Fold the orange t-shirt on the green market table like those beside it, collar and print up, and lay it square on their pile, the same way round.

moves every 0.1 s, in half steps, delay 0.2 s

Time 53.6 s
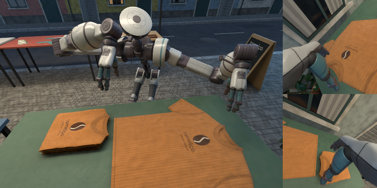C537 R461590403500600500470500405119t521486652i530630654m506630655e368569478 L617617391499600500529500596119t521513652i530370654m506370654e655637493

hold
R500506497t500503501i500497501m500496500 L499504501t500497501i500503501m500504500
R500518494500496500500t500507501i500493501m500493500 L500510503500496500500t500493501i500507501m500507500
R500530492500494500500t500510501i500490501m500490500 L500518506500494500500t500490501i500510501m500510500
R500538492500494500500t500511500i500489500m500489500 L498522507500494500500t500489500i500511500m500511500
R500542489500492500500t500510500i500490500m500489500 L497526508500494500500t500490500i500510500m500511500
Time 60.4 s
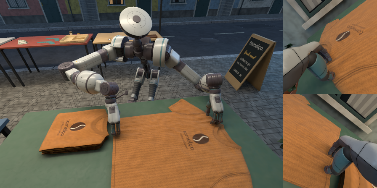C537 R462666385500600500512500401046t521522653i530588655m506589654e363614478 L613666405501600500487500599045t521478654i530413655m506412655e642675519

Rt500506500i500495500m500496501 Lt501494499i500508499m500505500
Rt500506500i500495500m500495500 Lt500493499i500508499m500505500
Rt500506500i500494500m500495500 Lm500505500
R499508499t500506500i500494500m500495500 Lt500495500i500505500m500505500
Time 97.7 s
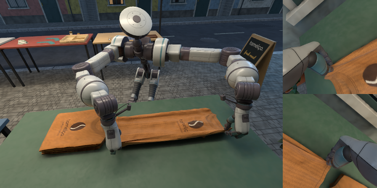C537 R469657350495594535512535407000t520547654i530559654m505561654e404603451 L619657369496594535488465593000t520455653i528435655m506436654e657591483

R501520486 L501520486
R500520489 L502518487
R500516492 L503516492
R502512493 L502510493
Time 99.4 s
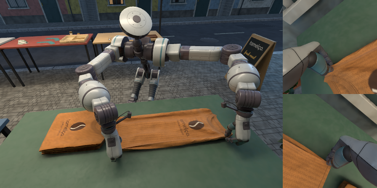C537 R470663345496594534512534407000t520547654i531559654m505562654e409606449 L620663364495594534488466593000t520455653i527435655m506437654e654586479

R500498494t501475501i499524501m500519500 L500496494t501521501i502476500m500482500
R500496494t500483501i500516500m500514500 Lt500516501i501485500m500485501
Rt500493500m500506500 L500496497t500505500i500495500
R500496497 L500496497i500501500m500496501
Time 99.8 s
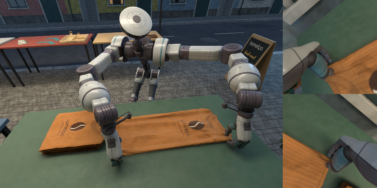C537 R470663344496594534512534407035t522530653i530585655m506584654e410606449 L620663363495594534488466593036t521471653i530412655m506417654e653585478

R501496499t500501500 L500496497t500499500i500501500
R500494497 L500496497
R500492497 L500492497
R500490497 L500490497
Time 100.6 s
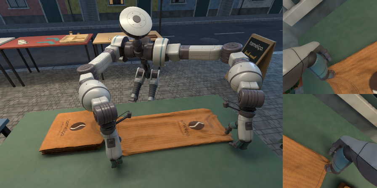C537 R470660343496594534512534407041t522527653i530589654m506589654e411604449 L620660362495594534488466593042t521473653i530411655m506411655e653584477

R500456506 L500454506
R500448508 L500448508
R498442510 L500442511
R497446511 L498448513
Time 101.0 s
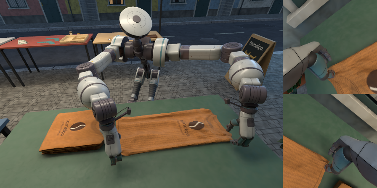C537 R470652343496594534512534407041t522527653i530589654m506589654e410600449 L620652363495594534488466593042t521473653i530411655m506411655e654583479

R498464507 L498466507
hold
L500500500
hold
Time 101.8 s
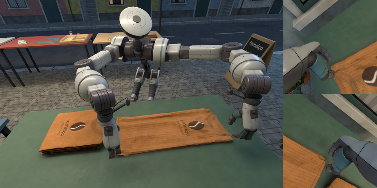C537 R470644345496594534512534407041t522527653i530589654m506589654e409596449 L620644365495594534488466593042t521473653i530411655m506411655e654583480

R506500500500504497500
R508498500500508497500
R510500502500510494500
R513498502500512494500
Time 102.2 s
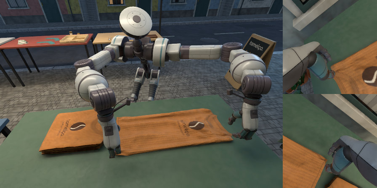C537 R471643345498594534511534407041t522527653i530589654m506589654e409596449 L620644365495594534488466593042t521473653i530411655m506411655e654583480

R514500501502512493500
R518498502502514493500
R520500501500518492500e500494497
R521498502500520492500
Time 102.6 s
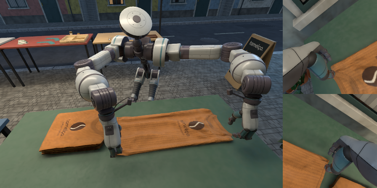C537 R474643346504594535504535406041t522527653i530589654m506589654e409597449 L620644365495594534488466593042t521473653i530411655m506411655e654583480

R521496502502522490500
R524494502502524487500
R527496502502526487500
R528496501503526486500e501496499
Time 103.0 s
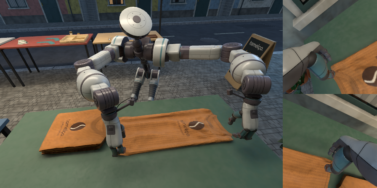C537 R478643346515593534493535407041t522527653i530589654m506589654e409596449 L620644365495594534488466593042t521473653i530411655m506411655e654583480

R531496501503528486500
R531494501505530485500
R532494503505532485500
R532494503506534483500e500498500
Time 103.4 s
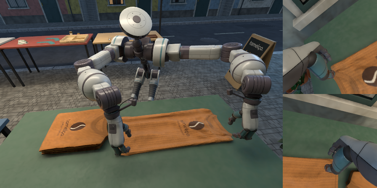C537 R485642346531590532479539410041t522527653i530589654m506589654e409596449 L620644365495594534488466593042t521473653i530411655m506411655e654583480

R532494503506536483500e499494501
R532492503506538483500e499496501
R532492503508540482500
R534494504509540481500
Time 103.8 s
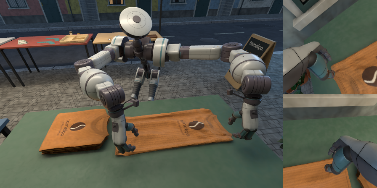C537 R492640347548584526462546419041t522527653i530589654m506589654e409596449 L620644365495594534488466593042t521473653i530411655m506411655e654583480

R532494503509540481500e500500500
R532492503511542479500e500494500 Le500506500
R531492504512544481500e500496500
R530494505514544479500e499502499
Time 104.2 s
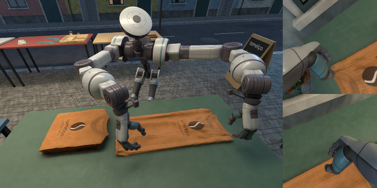C537 R500638347564575514448556436041t522527653i530589654m506589654e409596449 L620644365495594534488466593042t521473653i530411655m506411655e654583480

R531492507514544479500
R528494507516546479500
R528494507516548479500e503496500
R528496510518548478500e500496500
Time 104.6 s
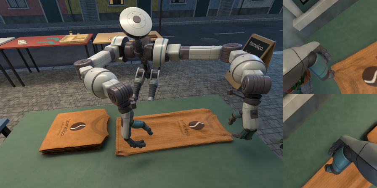C537 R507636347576565499441569459041t522527653i530589654m506589654e409597449 L620644365495594534488466593042t521473653i530411655m506411655e655585480

R526494511519548480500e501496501
R522500512521548481500e500502500
R522496512522548480500e499498501
R521504516522548480500e501502499
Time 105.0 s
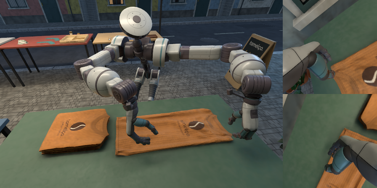C537 R512635349581555479443581490041t522527653i530589654m506589654e409596449 L620644365495594534488466593042t521473653i530411655m506411655e654584480

R521498516522548480500e499498501
R519500521523550481500
R518506522526550481500
R518502522526548481500
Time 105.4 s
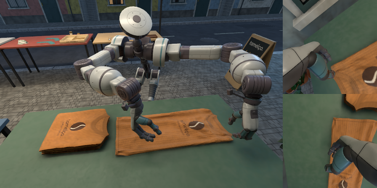C537 R516635351577548459457588520041t522527653i530589654m506589654e408596450 L620644365495594534488466593042t521473653i530411655m506411655e654584480

R516506526528548483500
R516506529528548483500e500496500
R516506532529548484500e499494501
R516508535530546483500e500498500
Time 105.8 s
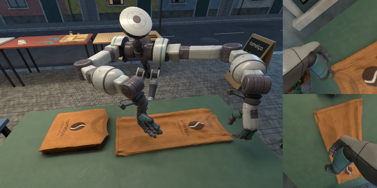C537 R519635355566548442480585548041t522527653i530589654m506589654e408596449 L620644365495594534488466593042t521473653i530411655m506411655e654584480

R516508535532546484500
R516508535530546486500
R515510537532546487500
R515510540532544487500
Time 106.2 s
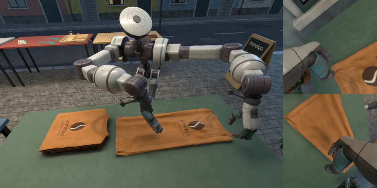C537 R522637362550555433508574567041t522527653i530589654m506589654e408596450 L620644365495594534488466593042t521473653i530411655m506411655e654584480

R515508540530542488500
R514506542530542488500
R515506543532542490500
R515506543532540490500
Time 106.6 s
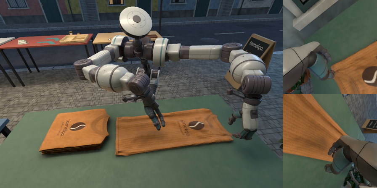C537 R524639370534566433536557574041t522527653i530589654m506589654e408596450 L620644365495594534488466593042t521473653i530411655m506411655e654584480

R517506545530538491500
R517506545530538491500
R515504543530536491500
R515504543530534494500
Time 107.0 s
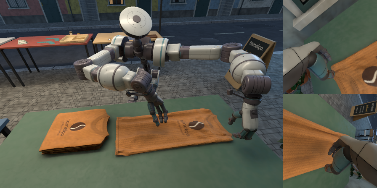C537 R526641379520578440560539570041t522527653i530589654m506589654e408596450 L620644365495594534488466593042t521473653i530411655m506411655e654584480

R515502540530534494500
R517502539528532495500
R515500537527532494500
R514500539526530495500e496506501
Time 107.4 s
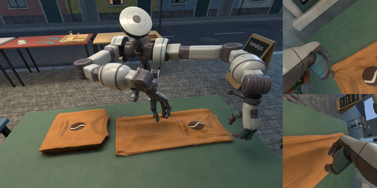C537 R529642388510588454578522559041t522527653i530589654m506589654e408595450 L620644365495594534488466593042t521473653i530411655m506411655e654584480

R513498537524528497500e496508501
R513500534524526497500
R516498532523524498500
R514498530521522497500
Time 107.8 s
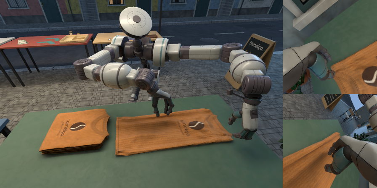C537 R531642397504595469589511544041t522527653i530589654m506589654e408596450 L620644365495594534488466593042t521473653i530411655m506411655e654584480

R513498529520520498500
R509498524518520499500
R510498523517518498500e501506499
R509496522514516498500e496508501
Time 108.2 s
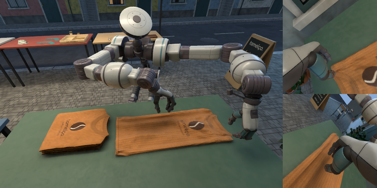C537 R534642404501599483595505530041t522527653i530589654m506589654e408595450 L620644365495594534488466593042t521473653i530411655m506411655e654584480

R508498520514514498500e496508501
R506496516513512499500
R507500513511510500500
R505500512508508500500
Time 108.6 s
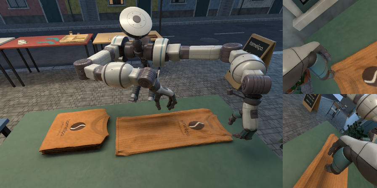C537 R536641408501600493598501520041t522527653i530589654m506589654e408596450 L620644365495594534488466593042t521473653i530411655m506411655e654584480

R504498510506508500500
R502498509506506500500
hold
hold
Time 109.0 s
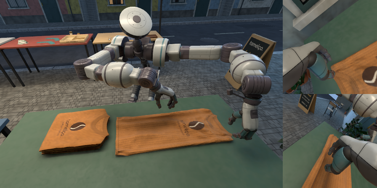C537 R537641411500600499599500514041t522527653i530589654m506589654e408595450 L620644365495594534488466593042t521473653i530411655m506411655e654584480

hold
Rt500496500i500503500m500503500 L490498498497506500500t500503500i500497500m500497500
R501502501t500495500i500505500m500505500 L480496499497512500500t500505500i500495500m500495500
R501504501 L470494500496516501500
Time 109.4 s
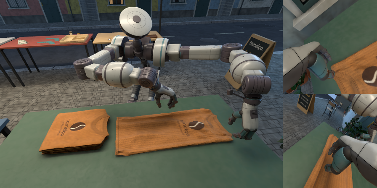C537 R537641411500600500599500513042t522527653i530589654m506589655e408595450 L620644365496594533489466594042t521473653i530411655m506411655e655584480

R500506500 L466496499496520501500
R500506500 L460496498494522503500t500501500
R500508500 L455494498493526501500
R500508500 L450494499491528502500
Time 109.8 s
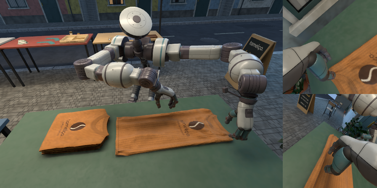C537 R537642411500600500599500513051t522523653i530594654m506594655e408596450 L613643364500595531502469595051t521478653i530406655m506406655e654583480

R500508500 L446494498491530502500
R500508500 L443496498493532504500
R500510500 L441496498493534504500
R499510499 L436498499490538504500
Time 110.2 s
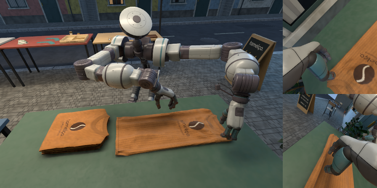C537 R537644411500600500599500513051t522523653i530594654m506594655e408597450 L603642363504597525522475594051t521478653i530406655m506406655e653581478

R500510500 L434498499490538504500
R500510500 L432500500490540504500
R500512500 L432500500490540504500
R500512500 L434502499491540505500
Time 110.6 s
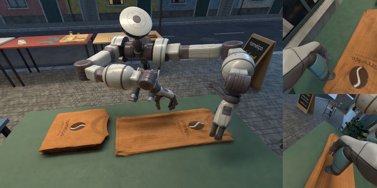C537 R537646411500600500599500513051t522523653i530594654m506594655e408598450 L589641363508598516547482586051t521478653i530406655m506406655e651579476

R500512500 L434502499493540507500
R500512500 L432506500495540507500
R500512500 L434510499497538508500
R500510500 L435514497497538508500
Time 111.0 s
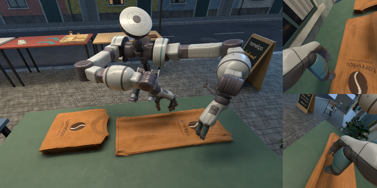C537 R537648411500600500599500513051t522523653i530594654m506594655e408599450 L576642362509599508570488570051t521478653i530406655m506406655e648575471

R500510500501502499500 L438518498497536508500
R500510500 L439520499498536507500
R500510500 L441520500498534507500
R500508500 L446522501497532506500
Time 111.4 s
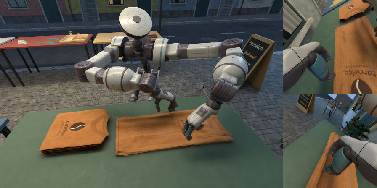C537 R537651411500600501599500512051t522523653i530594654m506594655e408601450 L563645362506600504587493550051t521478653i530406655m506406655e642573464

R500508500 L450522499497530506500
R500508500 L453522500497526506500
R500508500 L457522501498524504500
R500506500 L462520500498522504500
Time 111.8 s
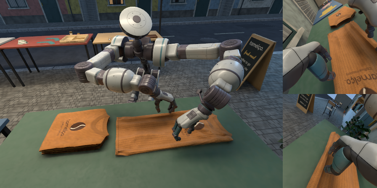C537 R537652411500600500599500512051t522523653i530594654m506594655e408601450 L552649361503600501595497530051t521478653i530406655m506406655e637574457

R500506500 L467516500498520504500
L473514500498518504500
R500504500 L479512501500514503500
L487508501
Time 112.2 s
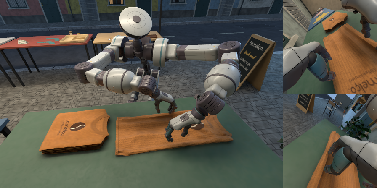C537 R537653411500600501599500512051t522523653i530594654m506594655e408602450 L545653361501600500599500516051t521478653i530406655m506406655e633575452

L494502500
hold
hold
hold
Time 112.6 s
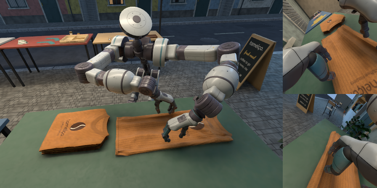C537 R537654411500600500599500512051t522523653i530594654m506594655e408602450 L543654361500600500599500513051t521478653i530406655m506406655e632575450

R500506500 L500506500
R500512500 L500514500
R500520500 L501522501
R500526500 L501528501
R500530500 L501532501
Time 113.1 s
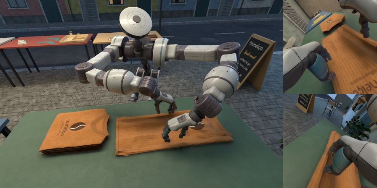C537 R537655411500600500599500512051t522523653i530594654m506594655e408603450 L543655361500600500599500513051t521478653i530406655m506406655e632576450

R500530500497498500500 L500532500
R500528500 L501528501
R500524500 L501526501500502500500
R500518500 L501520501
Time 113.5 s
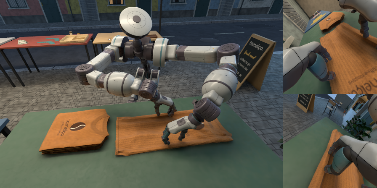C537 R537661411500600500599500513051t522523653i530594654m506594655e407607450 L543662362500600500599500513051t521478653i530406655m506406655e631578449

R500514500 L500514500
R500510500 L500510500
R500508500 L500510500
L500510500
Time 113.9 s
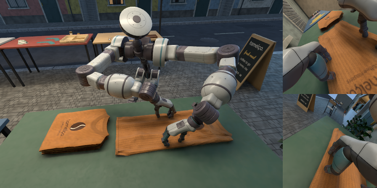C537 R537665411500600499599500513051t522523653i530594654m506594655e407608450 L544665362500600500599500512051t521478653i530406655m506406655e631579449

R500506500 L500510500
Ri499500500
R499506499t499499500
R499508499 Lt501499500
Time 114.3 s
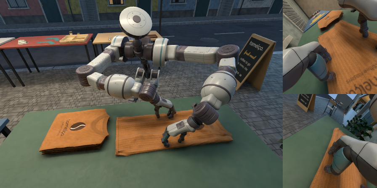C537 R537665411500600499599500513051t521523653i529594654m506594654e408609450 L543666362500600500599500512051t521478653i530407654m506407654e631579449

hold
hold
Ri500500501 L501510499
R499510499
Lt501498500
Ri501500500
Rt500498501
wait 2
Rt500503500i500495500m500496500 Lt501496500i500503500m500503500
R499508499t500505500i500494500m500495500 Lt500495500i500504500m500505500
Ri500494500m500495500 Lt500495500i500505500
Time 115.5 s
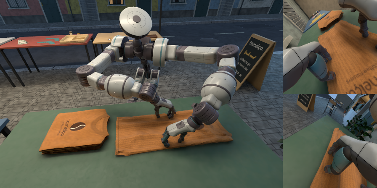C537 R537665412500600499599500513050t521523654i530593655m506593654e407609450 L543666362500600500599500512050t521478653i530407654m506407654e631579449

R500510497t500506500i500493500m500495500 Lt500495500i500505500m500505500
Rt500506500i500493500m500495500 Lt500495500i500504500m500505500
Ri500493500m500495500 Li500505500m500505500
Rt500506499i500493499m500495500 L501512499t500495500i500505500m500505500
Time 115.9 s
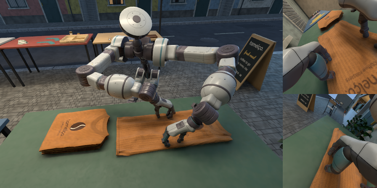C537 R537665411500600499599500513039t521527654i530586655m506587655e407608450 L543666362500600500599500512041t521474653i530412654m506413654e631579448

R499508499t501507499i500492499m500495500 Lt500495500m500505500
Rm500495500 L501510499t500494500i500505500m500505500
Ri500495500m500495500 Lt501494500i500505500m500505500
R501510499t500504500i500495500m500495500 Lt501494500i500505500m500505500
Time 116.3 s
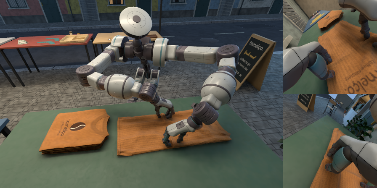C537 R537665411500600499599500513027t521532653i530579655m506580655e407609450 L543666362500600500599500512033t521471654i530416655m506418654e631579448

Rt500504500i500495500m500495500 Lt500493499i500505500m500505500
Rt500505500i500494500m500495500 Lt500493499i500505500m500505500
R499508499t500506500i500494500m500495500 Lt500493499i500505500m500505500
Rt500506500i500494500m500494500 Li500505500m500505500
